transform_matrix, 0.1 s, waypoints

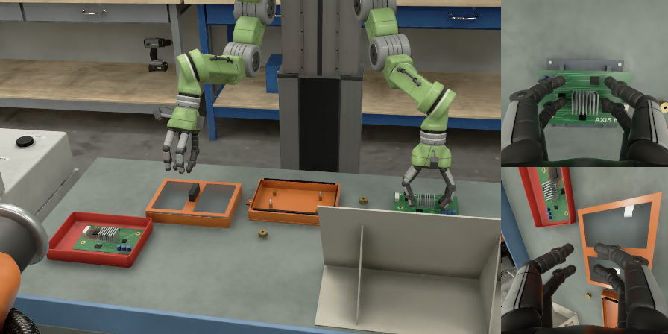R 535 -288 137, 46 -10 -88, -88 10 -47, 29, tips 19 -23 147, 18 22 146, -18 22 146, -18 -22 146. L 472 331 45, 24 0 -97, 0 -100 0, 56, tips 19 36 147, 18 -36 147, -18 -36 146, -18 36 147. Base. Camera 1821 212 917, -84 -20 -50, -21 98 -5
right matrix: -0.132 -0.880 0.456 0.535 -0.990 0.097 -0.099 -0.288 0.043 -0.465 -0.884 0.137; gripper: 0.029; thumb: 0.019 -0.023 0.147; index: 0.018 0.022 0.146; middle: -0.018 0.022 0.146; ring: -0.018 -0.022 0.146
left matrix: 0.971 -0.005 0.238 0.472 -0.004 -1.000 -0.005 0.331 0.238 0.004 -0.971 0.045; gripper: 0.056; thumb: 0.019 0.036 0.147; index: 0.018 -0.036 0.147; middle: -0.018 -0.036 0.146; ring: -0.018 0.036 0.147
base: 0.000 0.000 0.000

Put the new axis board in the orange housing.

right matrix: -0.131 -0.879 0.459 0.536 -0.991 0.099 -0.093 -0.288 0.036 -0.466 -0.884 0.137; gripper: 0.028; thumb: 0.019 -0.022 0.147; middle: -0.018 0.022 0.147; ring: -0.018 -0.023 0.147
left matrix: 0.971 -0.004 0.238 0.472 -0.003 -1.000 -0.005 0.330 0.238 0.004 -0.971 0.046; gripper: 0.053; thumb: 0.019 0.033 0.147; index: 0.018 -0.033 0.147; middle: -0.018 -0.033 0.146; ring: -0.018 0.033 0.147
